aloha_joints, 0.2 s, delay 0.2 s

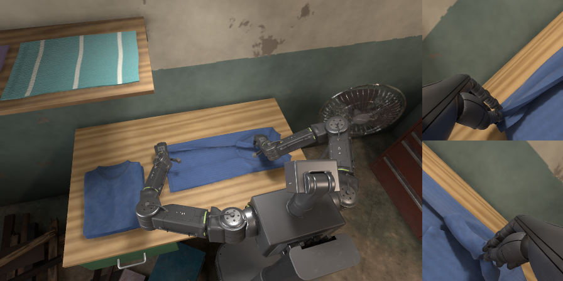R joints 98 32 -121 120 26 -74 111, 526 -88 67, 27 -1 -96, 96 -4 27, 0, tips 11 36 105, 19 43 106, 1 43 106, -11 38 102, -24 40 92. L joints 70 69 -91 89 30 -21 61, 621 398 44, 37 0 -93, -93 3 -37, 0, tips 13 -34 105, 19 -44 106, 2 -40 106, -11 -38 102, -24 -40 92. Torso joints 684. Base. Camera -158 369 1202, 55 -16 -82, -26 -97 2
[1.222, 1.201, -1.587, 1.550, 0.522, -0.372, 1.067, 0.00, 0.013, -0.034, 0.105, 0.019, -0.044, 0.106, 0.002, -0.040, 0.106, -0.011, -0.038, 0.102, -0.024, -0.040, 0.092, 1.703, 0.565, -2.112, 2.091, 0.451, -1.297, 1.945, 0.00, 0.011, 0.036, 0.105, 0.019, 0.043, 0.106, 0.001, 0.043, 0.106, -0.011, 0.038, 0.102, -0.024, 0.040, 0.092, 0.684, 0.000, 0.000, 0.000]

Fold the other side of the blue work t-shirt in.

[1.072, 1.229, -1.473, 1.585, 0.259, -0.336, 1.280, 0.01, 0.017, -0.065, 0.087, 0.015, -0.024, 0.096, 0.005, -0.032, 0.101, -0.011, -0.038, 0.102, -0.024, -0.040, 0.092, 1.632, 0.538, -2.161, 2.107, 0.323, -1.355, 2.035, 0.00, 0.017, 0.070, 0.087, 0.015, 0.024, 0.097, 0.004, 0.034, 0.101, -0.011, 0.039, 0.102, -0.024, 0.040, 0.092, 0.683, 0.000, 0.000, 0.000]
